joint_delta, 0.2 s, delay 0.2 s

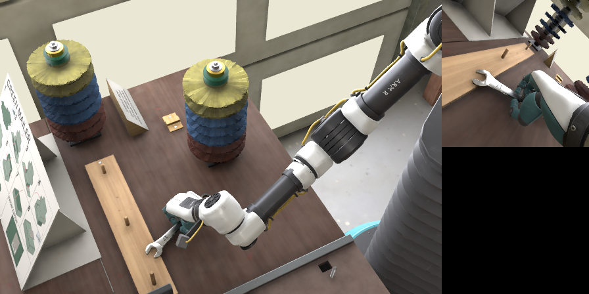R joints 25 22 49 -23 -72 97, 447 -560 6, 4 -9 -100, -14 -99 8, 3, tips 18 33 106, 18 60 108, 7 43 68, -9 40 61, -21 40 55. Torso joints 392. Base. Camera 940 -106 1242, -49 -33 -81, -56 83 0

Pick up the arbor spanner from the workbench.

R499501506501496498497t502518490i504482489m500500496r499501497l500501497 B500500500
